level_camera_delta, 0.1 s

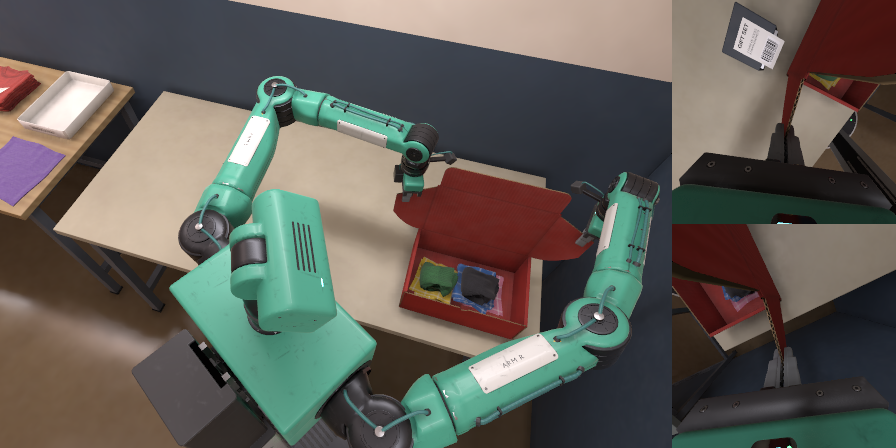R 646 918 545, -1 100 1, 54 0 84, 2. L 201 918 683, -1 100 0, -3 0 -100, 2. Base. Camera 2019, 1 84 54, 100 -1 0

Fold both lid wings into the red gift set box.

R492499492499518501498 L500500489499482500498 B500500500
